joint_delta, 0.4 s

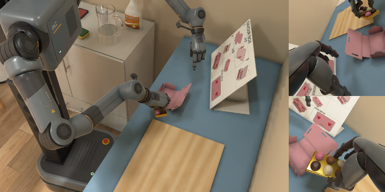R joints 35 41 -75 107 7 -49 81, 504 20 102, 1 25 -97, 96 27 8, 31, tips 16 13 123, 26 77 125, 6 45 63, -13 42 57. L joints 77 64 -126 65 8 45 64, 612 313 144, 3 -7 -100, -38 92 -8, 61, tips 17 7 123, 28 -99 125, 6 -44 75, -13 -40 66. Torso joints 737. Base. Camera 658 -809 1136, -17 63 -76, 96 26 0

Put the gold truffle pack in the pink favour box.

R492313508400416323632485t502516498i499484497m500500500r500499501 L499499500499500500500499t500500500i500500499m500500500r500500500 B500500500
